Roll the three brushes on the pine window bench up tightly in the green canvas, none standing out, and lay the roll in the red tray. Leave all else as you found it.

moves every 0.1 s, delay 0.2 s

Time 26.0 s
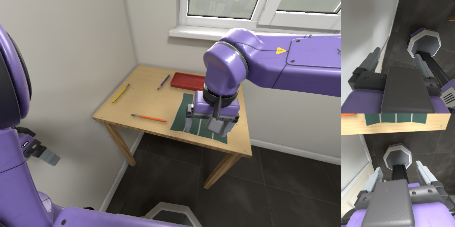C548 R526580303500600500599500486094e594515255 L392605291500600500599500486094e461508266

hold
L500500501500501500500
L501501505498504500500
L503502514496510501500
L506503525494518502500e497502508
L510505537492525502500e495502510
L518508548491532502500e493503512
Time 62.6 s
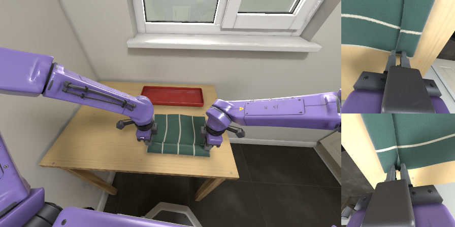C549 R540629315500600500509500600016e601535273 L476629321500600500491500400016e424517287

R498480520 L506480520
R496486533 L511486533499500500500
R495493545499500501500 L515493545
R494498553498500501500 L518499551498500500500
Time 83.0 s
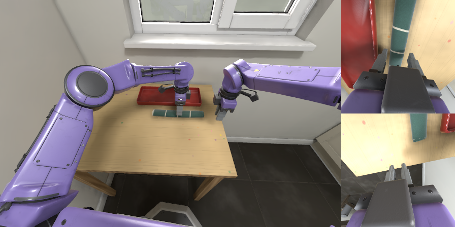C549 R556612342500600500510500599020e598533274 L511623365500600500492500400058e453546309

R504500498 L485500501500497500500 B500500484
R504500498500501500500 L483501501500497500500 B500500482
R504500498 L481500501500496500500 B500500481
R503500498 L480500500500496500500 B500500480
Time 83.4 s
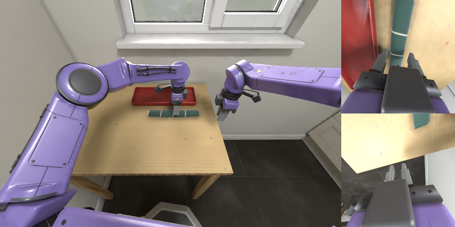C548 R557612342500600500511500599020e599533273 L507623365500600500496500400058e449544309

R503500498500501500500 L477499500500495500500 B500500479
R503500498 L476500500500495500500 B500500478
L474500500500495500500 B500500477
R502500499 L474500499500495500500 B500500476
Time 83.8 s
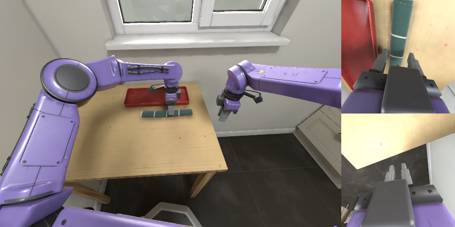C548 R559612341500600500513500599020e600533272 L499623365500600500501500400058e443541308

R502500499 L473500499500495500500e478495497 B500500476
L472499499500495500500e478496497 B500500476
R501499499 L471500498500495501500 B500500476
L470500497500494501500 B500500475
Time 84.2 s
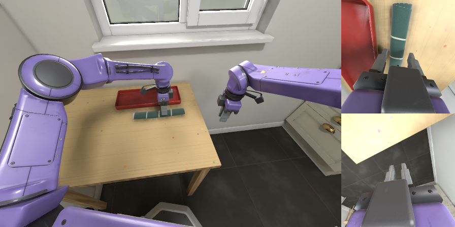C548 R559612341500600500513500599020e601533272 L489623365501600500507500400058e435539307

L471500496500494500500 B500500476
R500500500 L471500496499494500500 B500500477
R499500501 L470499496499494500500 B500500478
R498500501 L471500496499495500500 B500500478
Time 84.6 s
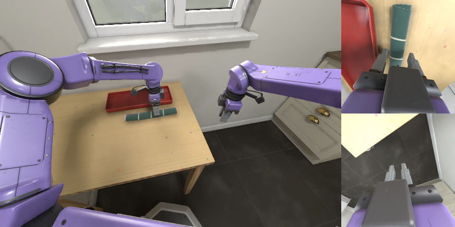C548 R559612341500600500513500599020e601533272 L479623364500600500515500401058e428537305

R498500501 L473500495500495500500 B500500479
R498500500 L474500494500495500500 B500500480
R498500501 L474499494500495501500e480498492 B500500482
R497500501 L476500494500495500500e481499492 B500500483
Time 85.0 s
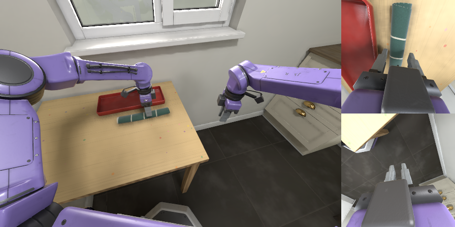C549 R559612341500600500513500599020e600533272 L469623362500600500521500402058e421535302

R496500502500499500500 L477500495500495500500 B500500485
R496500502 L479500495500496500500 B500500487
R496500502500499500500 L481500495500496500500 B500500488
R496500501500499500500 L484500495500497500500 B500500490
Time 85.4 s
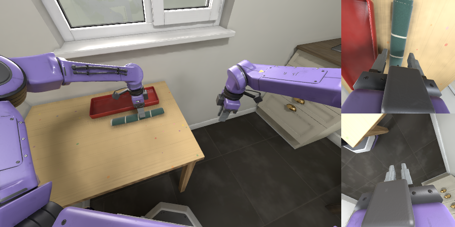C549 R558611342500600500512500599020e599533273 L460623360500600500527500404058e414534298

R496500501 L485500496499497501500 B501500492
R495500502500499500500 L487500496499498501500 B501500494
R495500503500499500500 L489500497499498500500 B500500496
R495500503 L492500497500498500500
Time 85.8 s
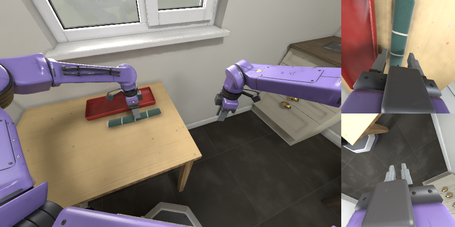C548 R556611342500600500511500599020e599533274 L455623359500600500530500405058e411533297

R495499501500499500500 L493499497
R496499501500499500500 L495500498
R497500501500499500500 L496500499500499500500
hold
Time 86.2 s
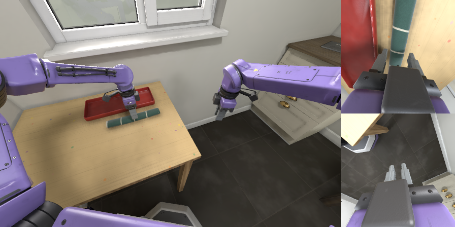C548 R555611343500600500510500600020e597533275 L453623358500600500532500405058e409533295

hold
hold
hold
L499507500
L499513499
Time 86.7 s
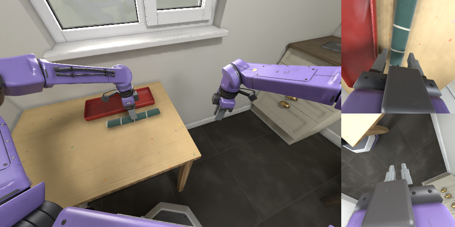C548 R554611343500600500509500600020e597533275 L452623358500600500533500405058e409533295

L499518499
L499518500
L499517500
L500516500
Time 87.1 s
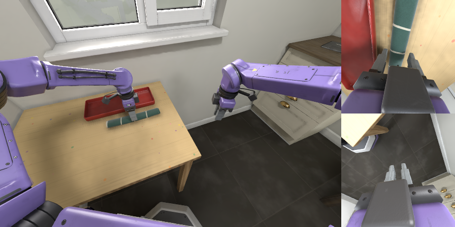C549 R554611343500600500509500600020e597533275 L452627358500600500533500405058e409534296

L500511500
L500507500
L500503500
hold
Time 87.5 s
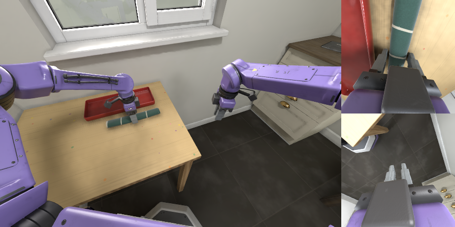C549 R554611343500600500509500600020e597533275 L452632358500600500533500405058e410536298

hold
L500500500500500500497
hold
L500500500500500500497
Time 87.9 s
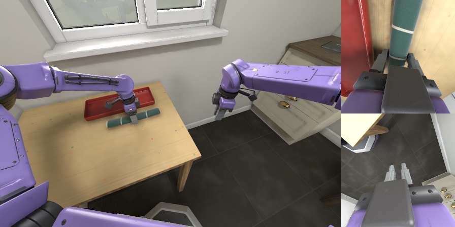C548 R554611343500600500509500600020e597533275 L452633358500600500533500405055e410536298

hold
L500500500500500500497
hold
L500499500500500500497
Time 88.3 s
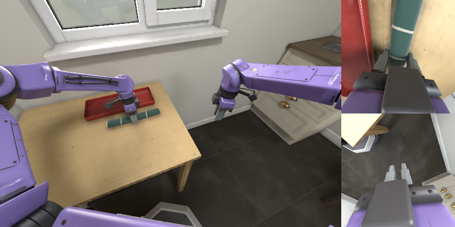C548 R554611343500600500509500600020e597533275 L452633358500600500533500405049e410536298

hold
L500499500500500500497
L500500499
L500500499500500500497
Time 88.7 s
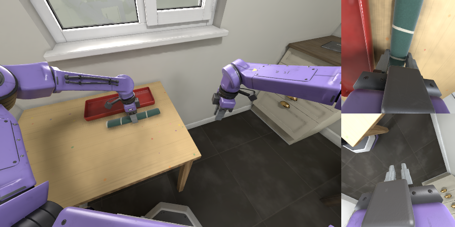C548 R554611343500600500509500600020e597533275 L452633358500600500533500405043e410536298

hold
L500500500500500500497
hold
L500500500500500500497
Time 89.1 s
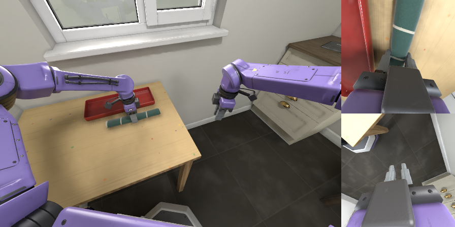C548 R554611343500600500509500600020e597533275 L452633358500600500533500405040e410536298

L500499500
L500498500500500500497
L500496500
L500496500500500500497
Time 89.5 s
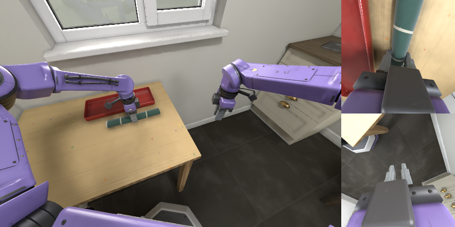C549 R554611343500600500509500600020e597533275 L452633358500600500533500405034e410536298

L500496500
L500496500500500500497
L500496500
L500496500500500500497
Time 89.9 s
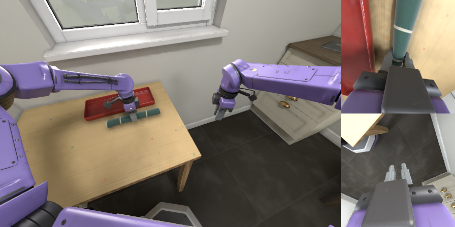C548 R554611343500600500509500600020e597533275 L452631358500600500533500405029e410535297

hold
L500498500500500500497
hold
hold
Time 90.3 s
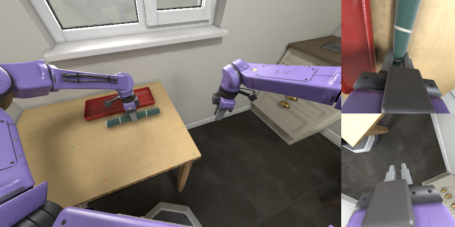C548 R554611343500600500509500600020e597533275 L452630358500600500533500405028e410535297

hold
L500499500
L500498500
hold
L500498500
L500498499
hold
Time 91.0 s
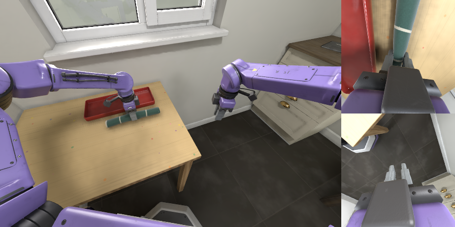C549 R554611343500600500509500600020e597533275 L452630358500600500533500405028e410535297

L500498499
L500498500
L500497500
hold
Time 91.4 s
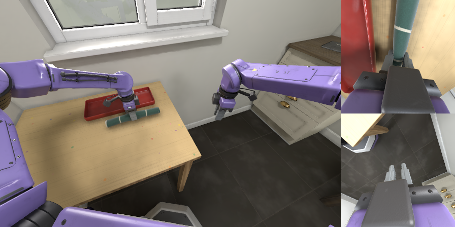C548 R554611343500600500509500600020e597533275 L452629358500600500533500405028e410534297

hold
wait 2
L500499500
L500493500
L500486500
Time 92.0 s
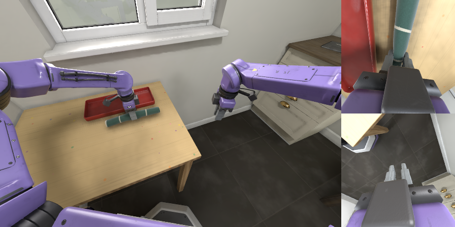C549 R554611343500600500509500600020e597533275 L452628358500600500533500405028e410534296

L500478500e497494494
L500473500e496493492
L500468501
L497466504
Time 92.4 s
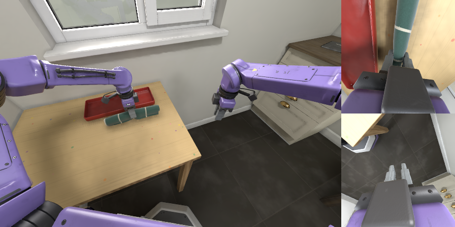C549 R554612343500600500509500600020e597533275 L452622358500600500533500406028e409532294

L490470513
L482478524500499500500
L475489533
L471496539500498500500
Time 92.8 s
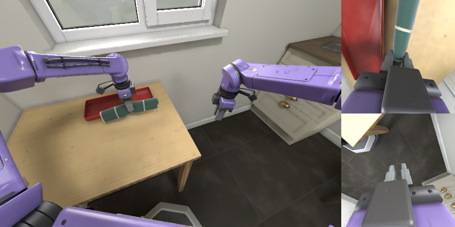C548 R554611343500600500509500600020e597533275 L449611362500600500533500406028e408530293

L469499541
L469500541500498501500
L469500541
L470500540
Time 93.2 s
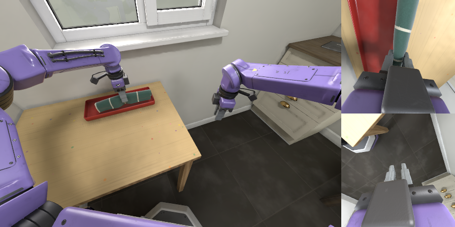C549 R554611343500600500509500600020e597533275 L438610376500600499535499406028e411536299

L474500536501499500500
L479500529
L488500518501499500500
hold
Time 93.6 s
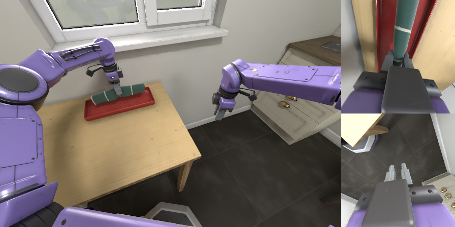C549 R554612343500600500509500600020e597533275 L429610389500600499536499407028e417546306

L499500502
hold
hold
hold
hold
